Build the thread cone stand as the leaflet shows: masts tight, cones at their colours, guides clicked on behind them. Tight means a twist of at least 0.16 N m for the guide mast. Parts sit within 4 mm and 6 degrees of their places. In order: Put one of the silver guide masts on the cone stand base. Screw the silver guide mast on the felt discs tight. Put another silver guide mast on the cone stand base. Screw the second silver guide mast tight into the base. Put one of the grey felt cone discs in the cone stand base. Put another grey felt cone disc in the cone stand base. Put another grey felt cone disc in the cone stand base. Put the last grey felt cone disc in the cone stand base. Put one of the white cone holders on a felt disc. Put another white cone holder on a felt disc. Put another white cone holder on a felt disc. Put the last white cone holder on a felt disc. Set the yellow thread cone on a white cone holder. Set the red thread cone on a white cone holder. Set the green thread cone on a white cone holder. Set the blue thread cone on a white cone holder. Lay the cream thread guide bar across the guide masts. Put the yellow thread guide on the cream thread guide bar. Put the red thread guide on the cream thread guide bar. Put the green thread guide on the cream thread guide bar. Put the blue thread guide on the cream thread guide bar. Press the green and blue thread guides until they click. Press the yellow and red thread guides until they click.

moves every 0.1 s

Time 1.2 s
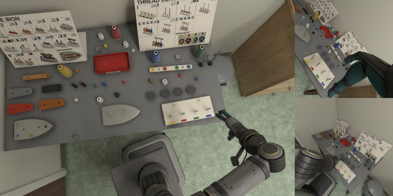C579 R574687260500600500462500593080t513490603i518589604m503589605e520642196

R500500501t500501500
R494502507499502502500t500506501i500494501m500494500
R485504515498505504500t500511501i500489501m500488500
R475509527497508507500t500515501i500488501m500488500
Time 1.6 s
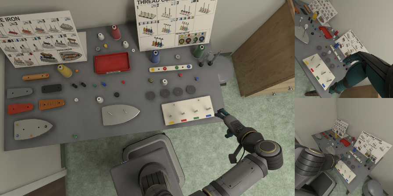C579 R571688262497600499465500594070t513498605i518580606m503581605e520642196

R467514537497510509500t500513500i500489500m500488500
R463519546497511510500t500511500i500489500m500488500
R463522551497511511500t500504500i500498500m500498500
R465523554498511511500t501517498i500490499m500494499
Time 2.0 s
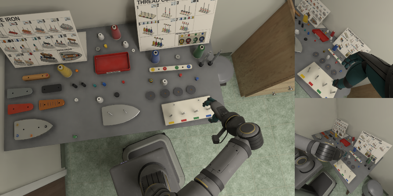C579 R559693276486599496476501597049t513509605i518571606m503571605e518642199

R469525556498511511500t500503500i500497500m500496500
R474526557499512511500t500509499i500494499m500495499
R480528559499512511500t500495500i500501500m500498500
R488528558500513512500t500496500
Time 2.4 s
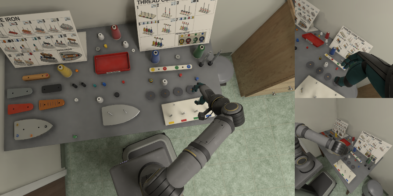C579 R550701294474596496489501599038t513516604i518566605m503567605e513643215

R495528556500513513500
R501525549500511511500
R505522541
R506516529501504503500
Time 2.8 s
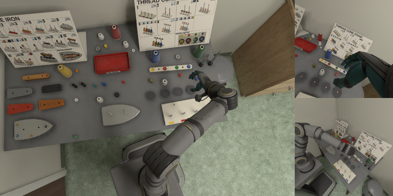C579 R550709309463593499499501600042t513512604i518567605m503567605e511650233

R504510517
hold
hold
hold
hold
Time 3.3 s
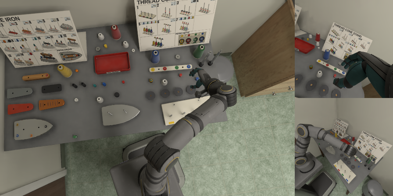C579 R550711312463593500501500600042t513512604i518567605m503567605e512652237

R500497500
R500490500e499492501
R500480500e499483501
R500472500e500475501
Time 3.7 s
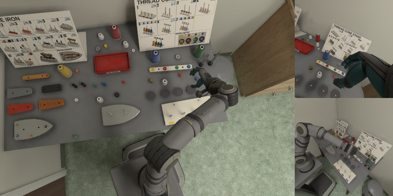C579 R550707312463593500501500600042t513512604i518567605m503567605e512650237

R500470500e500472500
R500473500e501472501
R500482500e500478502
Re501487502
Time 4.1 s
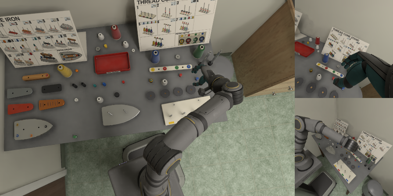C579 R551699312463593500501500600042t513512604i518567605m503567605e512641237

hold
hold
hold
B501500498
B510498489
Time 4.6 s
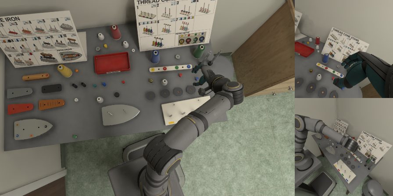C579 R551699312463593500501500600042t513512604i518567605m503567605e512640238

B525495474
B540491459
B549489448
B553488444
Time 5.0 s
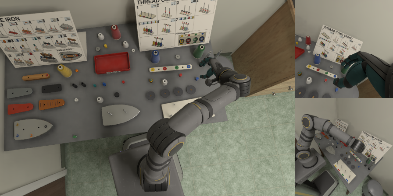C579 R559699320463593503509500600042t513512604i518567605m503567605e515640252

R501499500 B549489447
B540491458
B525495473
hold
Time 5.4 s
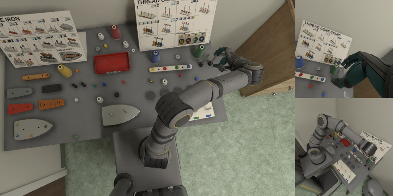C579 R575699334464593508523500597042t513512604i518567605m503567605e520640269

hold
hold
hold
hold
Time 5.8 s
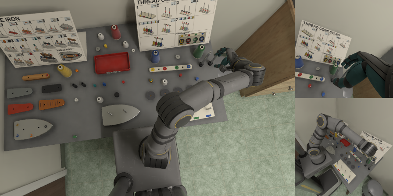C579 R576699333464593509524500597042t513512604i518567605m503567605e520640269

hold
hold
R505505510
R511511520
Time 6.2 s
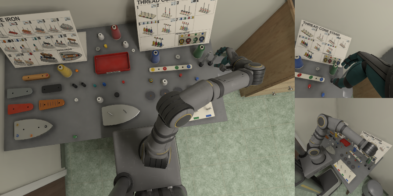C579 R576699334464593509524500597042t513512604i518567605m503567605e521640269

R518520531
R523526538
R527531541
R529533542
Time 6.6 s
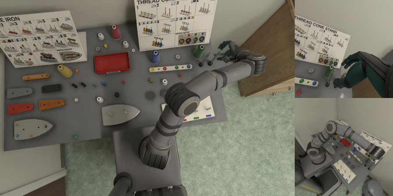C579 R583707346464593508523501597042t513512604i518567605m503567605e528650278

R529533539
R527531534501501500500
R521529525
R516526516
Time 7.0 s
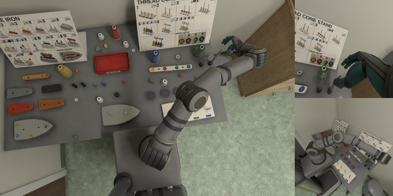C579 R591717356463593508523501597042t513512604i518567605m503567605e538664284

R510518509
R505510504
hold
hold
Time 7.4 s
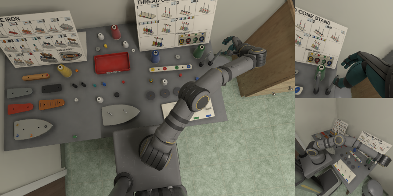C579 R593721357463593509524500597042t513512604i518567605m503567605e542668285

hold
hold
R500506500
R499514500
R499525500
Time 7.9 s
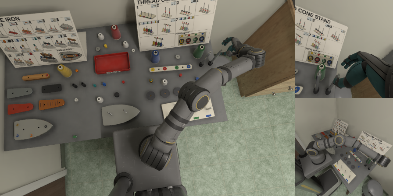C579 R593724357463593509524500597042t513512604i518567605m503567605e542668285

R499534500
R499544500e501518507
R500552499
R500557500
